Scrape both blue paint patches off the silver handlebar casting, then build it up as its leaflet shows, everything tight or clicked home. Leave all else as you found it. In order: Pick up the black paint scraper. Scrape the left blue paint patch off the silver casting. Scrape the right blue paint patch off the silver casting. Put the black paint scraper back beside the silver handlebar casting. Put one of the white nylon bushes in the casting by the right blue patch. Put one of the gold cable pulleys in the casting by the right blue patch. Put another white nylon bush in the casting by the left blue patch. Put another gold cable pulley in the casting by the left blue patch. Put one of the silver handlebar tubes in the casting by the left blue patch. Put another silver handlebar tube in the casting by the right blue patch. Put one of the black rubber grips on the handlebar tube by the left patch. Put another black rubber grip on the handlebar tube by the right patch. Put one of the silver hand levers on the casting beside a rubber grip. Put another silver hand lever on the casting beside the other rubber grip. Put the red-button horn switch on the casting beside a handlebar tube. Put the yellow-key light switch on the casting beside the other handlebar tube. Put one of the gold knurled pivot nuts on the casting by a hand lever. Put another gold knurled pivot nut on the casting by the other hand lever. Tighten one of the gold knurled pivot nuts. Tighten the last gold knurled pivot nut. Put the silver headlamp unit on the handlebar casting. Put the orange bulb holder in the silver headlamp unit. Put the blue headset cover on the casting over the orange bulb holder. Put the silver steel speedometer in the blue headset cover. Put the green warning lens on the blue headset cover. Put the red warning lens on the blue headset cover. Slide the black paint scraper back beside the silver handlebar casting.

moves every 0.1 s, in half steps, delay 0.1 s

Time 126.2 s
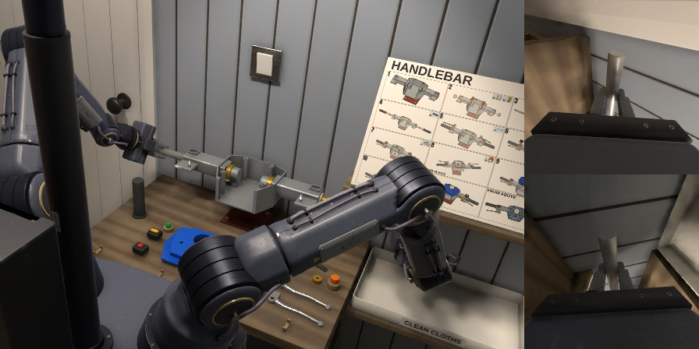C530 R601681509498516599493598484021e567607423 L445682580556555561524418552021e389586504

L524496487
L526496485
L524498485
L515498490
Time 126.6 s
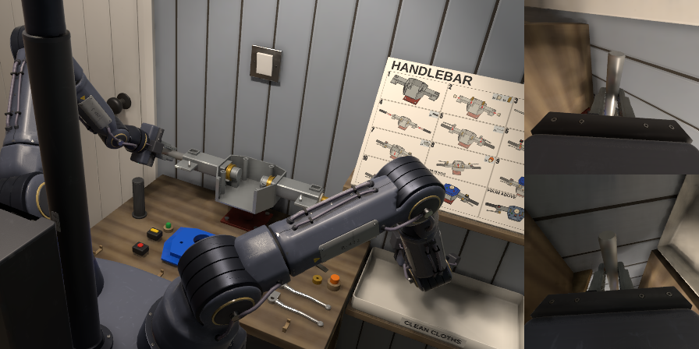C530 R601681509498516599493598484021e567607423 L450682578556556561524418552021e393585503

hold
L502496496
hold
hold
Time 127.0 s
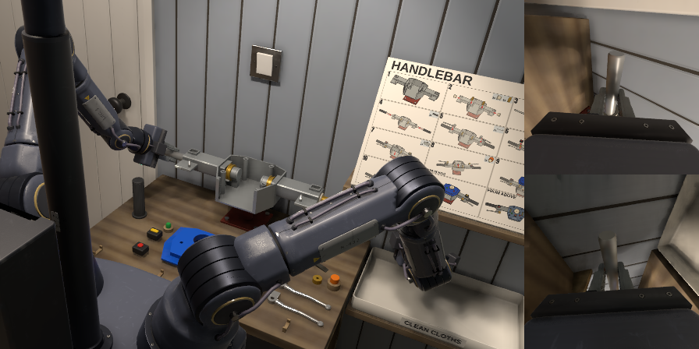C530 R601681509498516599493598484021e567607423 L451682577556556562524418552021e395584503

hold
R498496498
hold
hold
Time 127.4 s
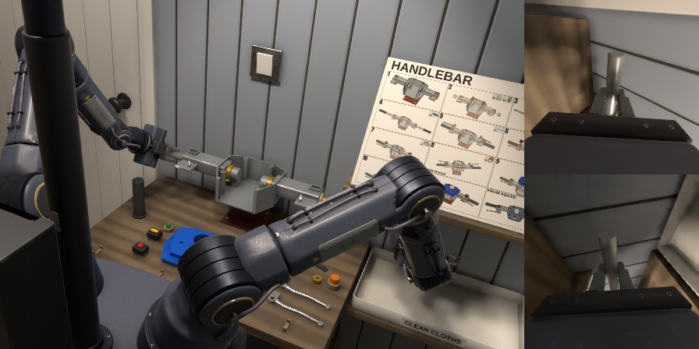C530 R601681509498516599493598484021e567607423 L451682577556556562524418552021e395584503

hold
L504498497500502500519
hold
hold
hold
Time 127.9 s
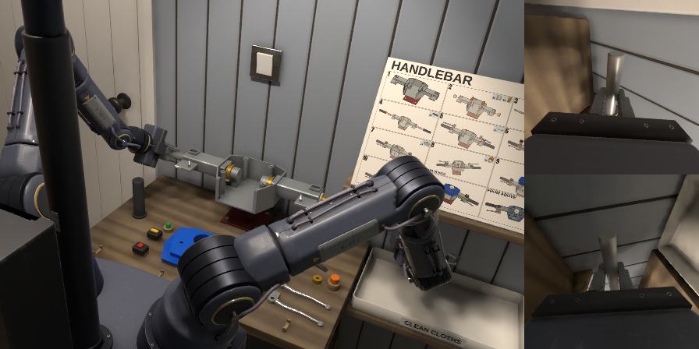C530 R601681509498516599493598484021e567607423 L451682577556556561524418552026e395584503

L500498498
hold
R481496506 L491490489
R456496517 L484474468
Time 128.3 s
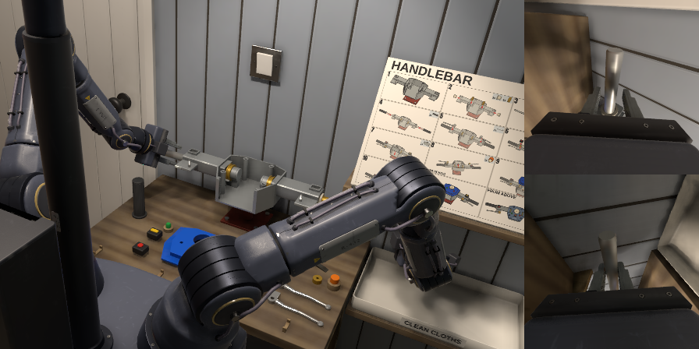C530 R601681509498516599493598484021e567607423 L452682576556556561524418552040e395584503

R436496526 L479470457503510504500
R432494528 L481476459508528513500
R434496528 L480488465514540520500
R432496530e485490524 L478494467519548523500
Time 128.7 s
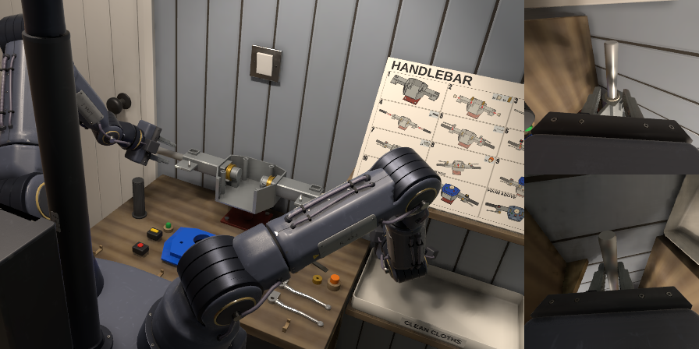C530 R588681515499516599493598484021e565604425 L448676568560557556536418544040e390579498

R432498528 L476500465521552525512
R434498528 L472504464523554525500
R443496523 L472506464527556525500
R456496517 L470506466527558525500
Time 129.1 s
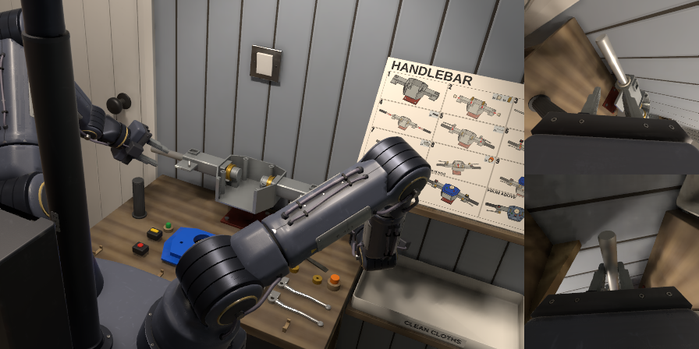C530 R573681522499516599493598484021e562601430 L442677560569561538565424505052e384578495

R468496512 L470508464527556525500
R471498510 L468510464527556525500
R473498509 L468510466527556524500
R473498509 L468512468527556524500
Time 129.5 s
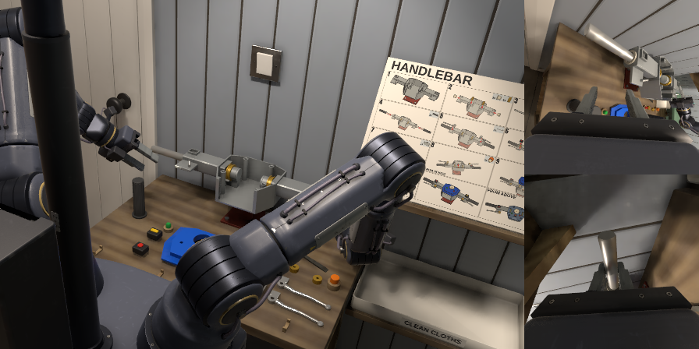C530 R566681525499516599493598484021e560601433 L435679553570568522570441461052e383577494

R479496507 L468514468529558524500
R488496503 L467514470529556524500
L467516474529556524500
R492496503 L468520478529556524500
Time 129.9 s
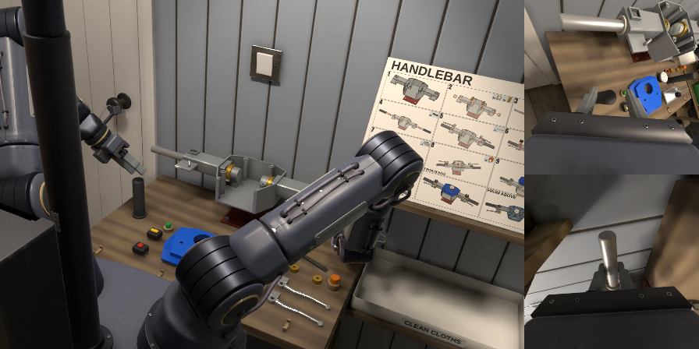C530 R564681525499516599493598484021e560601433 L428683547563577509553466422052e382576493

L472524484530554522500
L477528491532554522500
L488532497528548520500e514508514
L504538500524538515500
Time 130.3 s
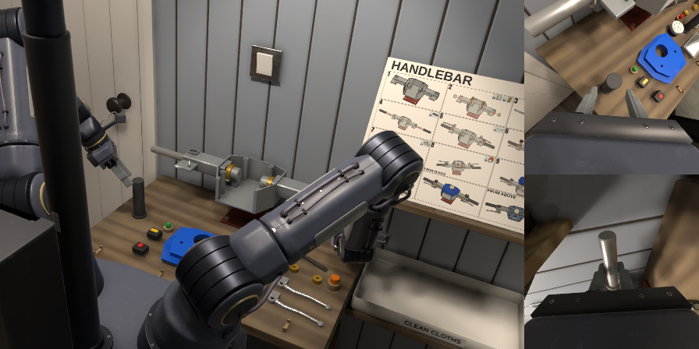C530 R565681525499516599493598484021e560601433 L424689545553585504520492402052e383577494

L510532501517524510500
L504514499
hold
hold
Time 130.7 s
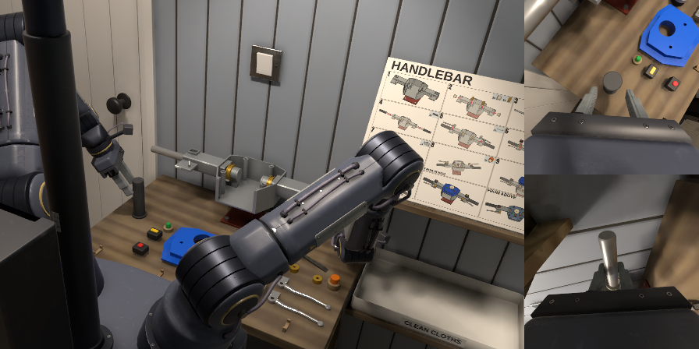C530 R565681525499516599493598484021e560601433 L425693545549587505510500400052e384579497

hold
R490496503502498500509 L508516501
L518532502
L522538503
L520536502
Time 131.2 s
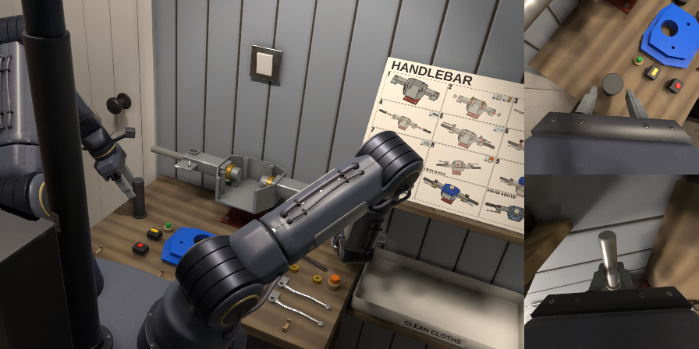C530 R565681525499516599493598484021e560601433 L428697545549587505510500400052e385582499

L518536500
R492496501500498502509 L518534500
L512524501
R494498501500498500518 L504510500500500500497
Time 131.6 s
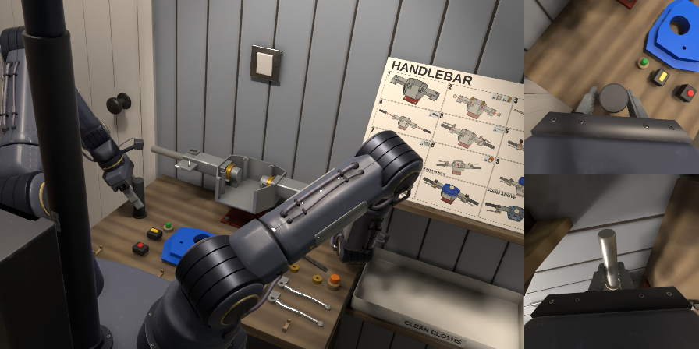C530 R564681526498516599492598484022e560601434 L433706546549587505510500400052e387588505

hold
R500500498 L500498498500500500496
hold
L498498498500500500497
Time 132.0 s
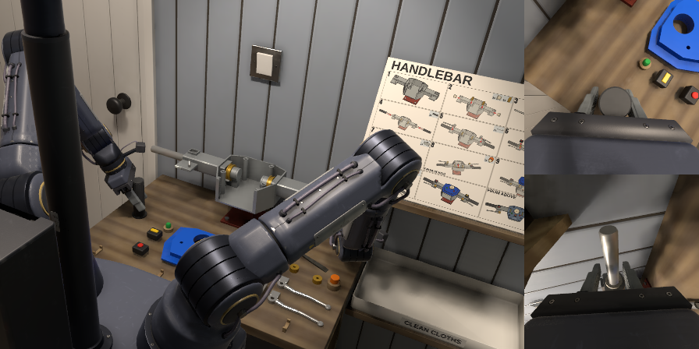C530 R563681526498516599493598484040e560601434 L433706546549587505510500401048e387589505

hold
L498498498500500500497
hold
L500500498502500500497
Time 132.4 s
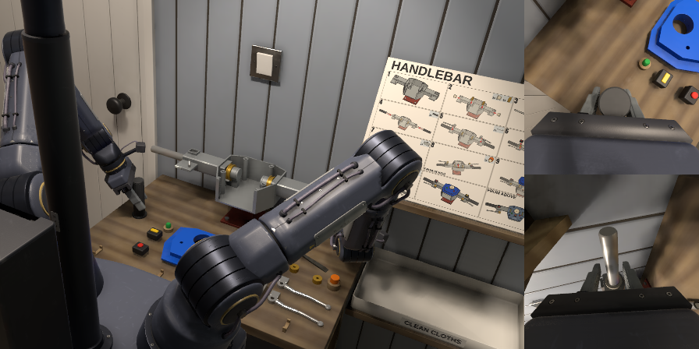C530 R563681526498516599493598484040e560601434 L433706546549587505510500401042e387588505

hold
L500498498500500500497
hold
L498498500500500500497
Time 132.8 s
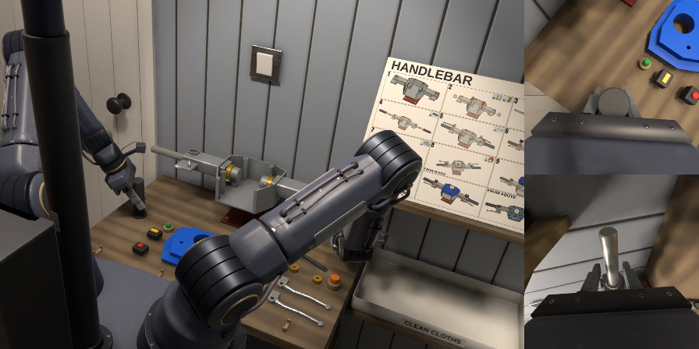C530 R563681526498516599493598484040e560601434 L433706546549587505510500400036e387588505

hold
L498498498500500500497
hold
R497498494 L500496498
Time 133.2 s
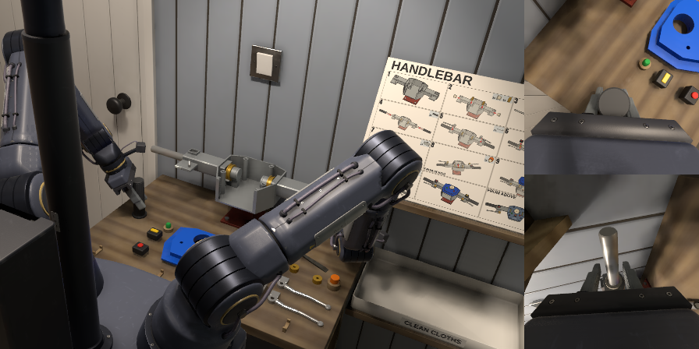C530 R563681526498516599493598484040e560601434 L433706546549587505510500401031e387588505

R487492474 L500476498
R478488453500498496500 L500456500498500498500
R469490442498482486500 L498452504487492490500
R462496445493464473500 L497462512476482481500
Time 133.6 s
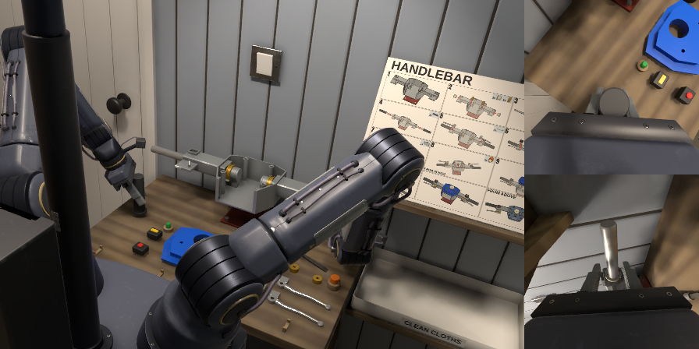C530 R560680519496516599495599484040e559597430 L433700546550586504511498401030e387585502

R458500450492454463500 L492470531465474474500
R453502452493450459512 L486476547459472469500e486548533
R453502456493448457500 L479480556458470467500e483562538
R455502458495448457500 L476480562456468464500
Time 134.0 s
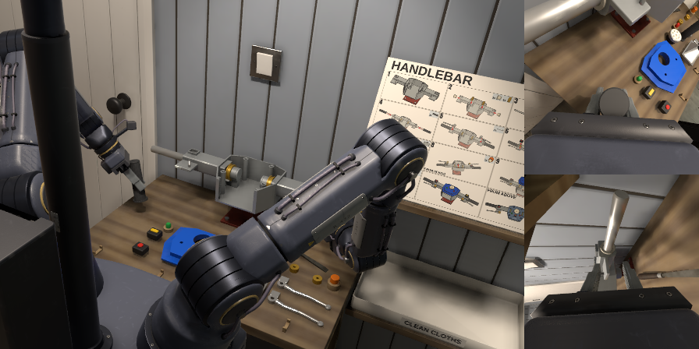C530 R552680509473525593524595482040e558592427 L431695553564576494525473407030e384590506

R457502458497448455500 L476480562456468464500
R458502461497448455500 L476480562458468465500
R462502463497450455500 L476478562458470465500
R464504463499450456500 L476476562456470464500
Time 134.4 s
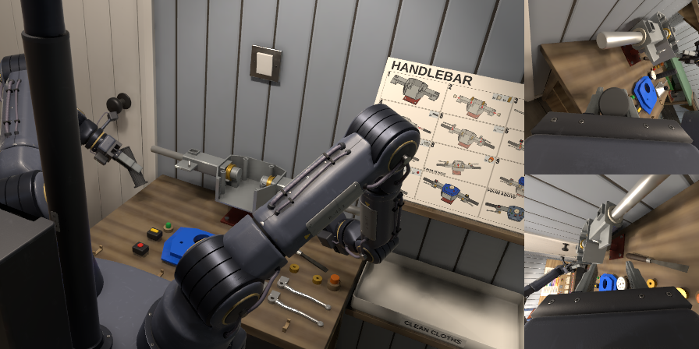C530 R542680500449542575562578498052e551584427 L425690568586551491533433433030e377611515

R466506464501450456500 L476476564456470464500
R468506466501450456500 L480476564458470465500
R468510468503450456500 L484476563458472465500
R469512470505452456500 L489476557458474465500
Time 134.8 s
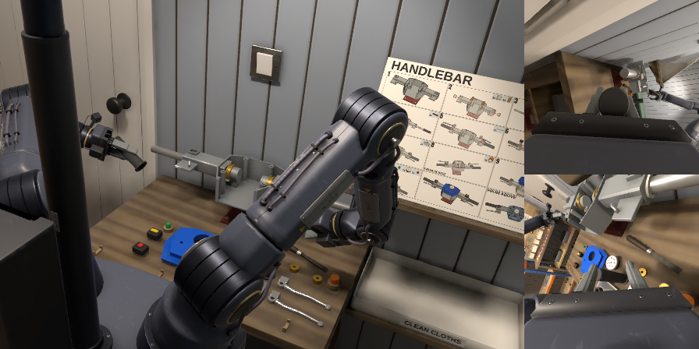C530 R534682492442561554580553527052e545578427 L421685583597524499522408467030e373632518

R471514472505454456500 L497480542463480469500
R473516475508452455500 L505486527469484474500
R476520481510452455500 L517490508478490481500
R477524489512454455500e470486514 L525492495486494486500
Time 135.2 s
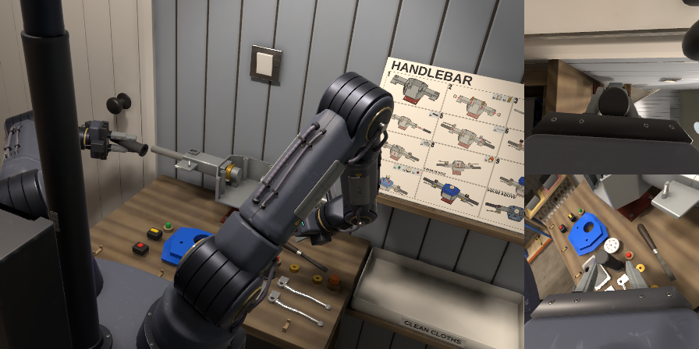C530 R529685487447575539580527554052e540574427 L420682591600506507506400492030e374642518

R480532498508464465500 L519494492493498493500
R481536504507474473500
R491522505506486485500
hold
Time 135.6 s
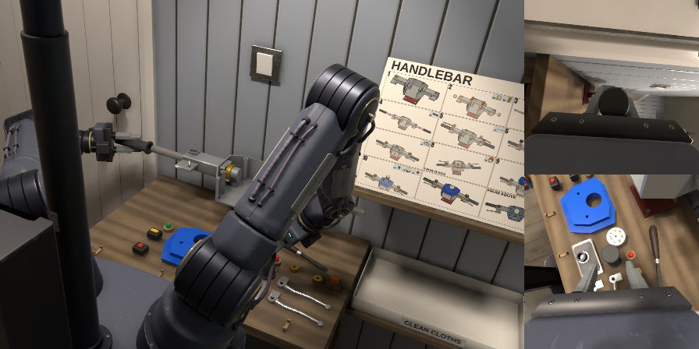C530 R524693487461586532564501577052e536574431 L423681591600500510500400500030e373641518

R500500498
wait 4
R500500498
hold
L502496496
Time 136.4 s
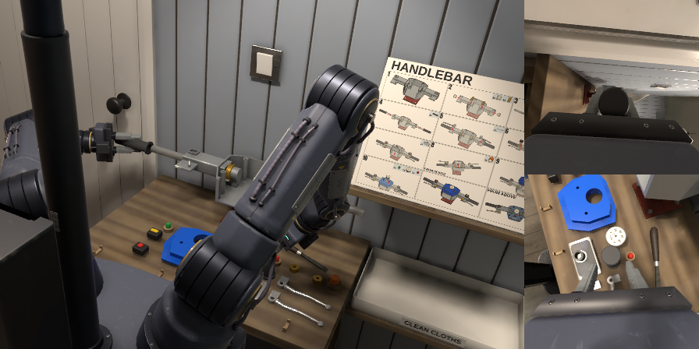C530 R524693488461587532563500578052e536574432 L423681591600500509500400500030e374641518

hold
hold
R494516503
R487532508
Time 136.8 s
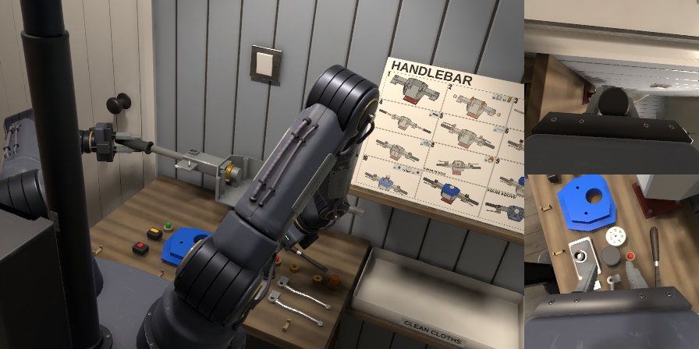C530 R524694488461587532563500578052e536574432 L424681590600500509500400500030e373641518

R486536512
R486536512
R484536512
R485534510
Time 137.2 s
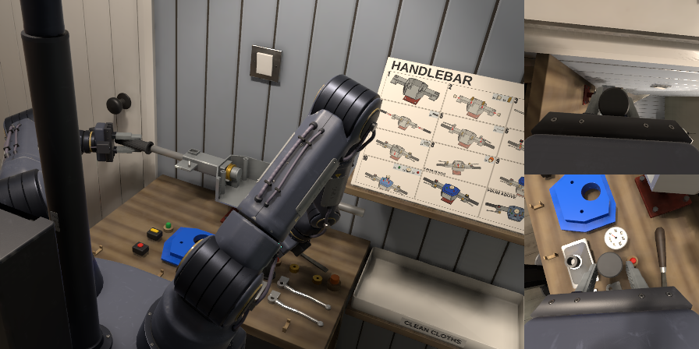C530 R520702491461587532563500578052e539580437 L424681590600500509500400500030e373641518

R491522505
R496510501500500500497
hold
hold
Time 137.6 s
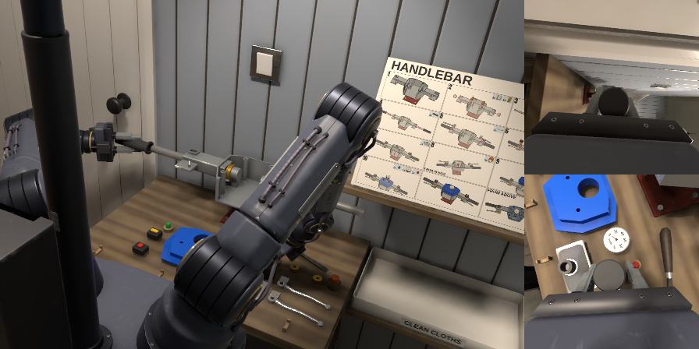C530 R519706492461587532563500578049e541584441 L424681590600500509500400500030e373641518

R500500498500500500497
hold
R500498498500500500497
hold
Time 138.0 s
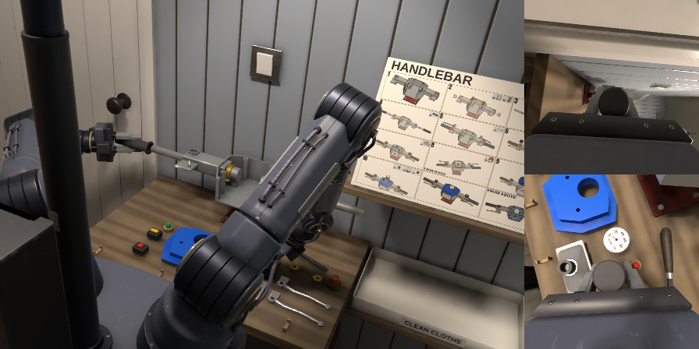C530 R519706492461587531563500578043e541584441 L424681590600500509500400500030e373641518

R500498498500500500497
hold
R500500498500500500497
hold
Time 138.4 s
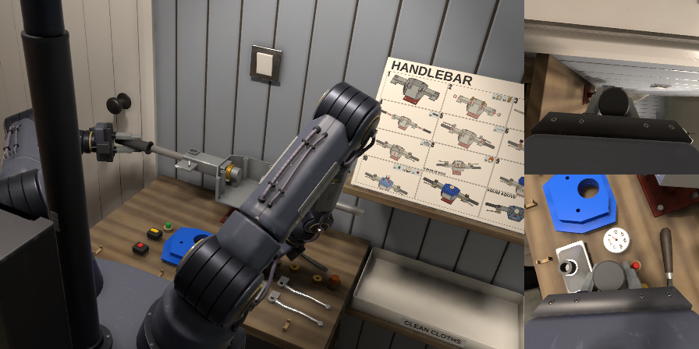C530 R518706492461587531563500578037e541584441 L424681590600500509500400500030e373641518

R500500498500500500497
hold
R500498496502500500497
hold
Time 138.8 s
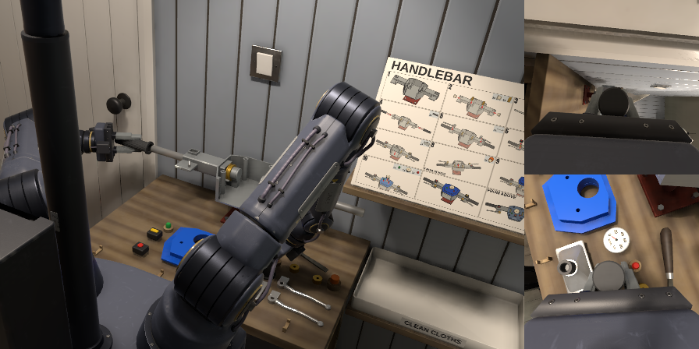C530 R518706492461587532563500578031e541584441 L424681591600500509500400500030e373641518

hold
R500494498
R500474498 L507498495
R502454498500502504500 L513496494
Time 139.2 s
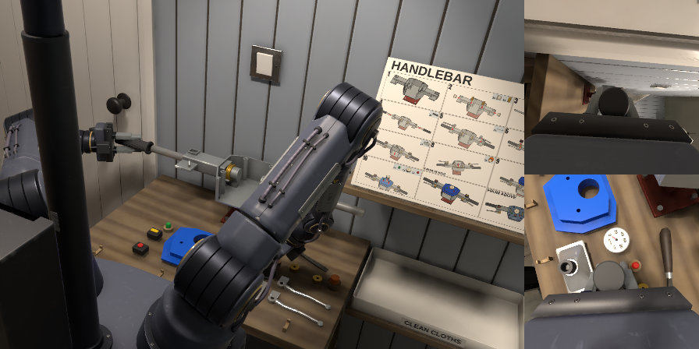C530 R519705492461587532563500577031e541584440 L424681590600500510500400500030e373641518

R508456499498512516500e490482485 L517494492
R520468502496522532497e516504488 L519496490
R546480506495530544509e541530491 L520498488
R569488509494534552500 L520498488
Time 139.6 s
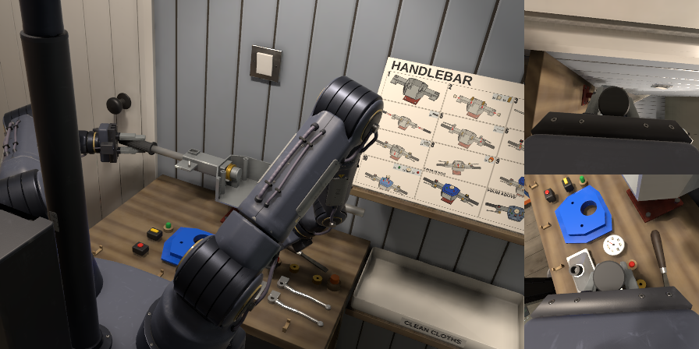C530 R524697493449578536572517567031e543582436 L427681589600500510500400500031e374637518

R589490513493536556500 L515498492
R603488517493538558500
R605486515491536555497
R607482515489536555500 L498498498500500500496
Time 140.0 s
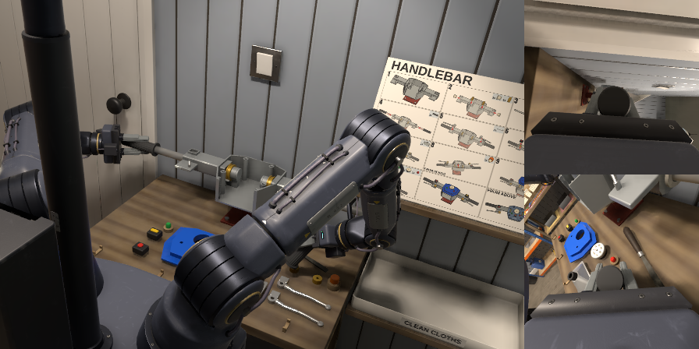C530 R545694497432555548574552544030e556597435 L429681588600500510500400500031e374636518

R607480513489534555500 L498498498500500500509
R609480513489532555509
R611478516490530551500
R610474522490530549497
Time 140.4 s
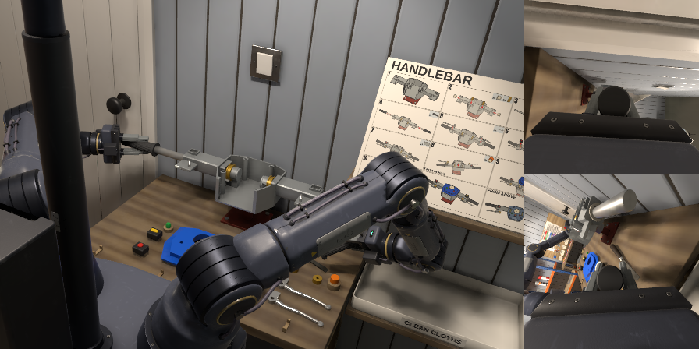C530 R569690500428532561554581522028e567615432 L429681588600500510500400500032e374636518

R607472529490532551500 L500498498500500500509
R602470539490532551500
R579470542490528549509
R555472541492524547500 L498498498
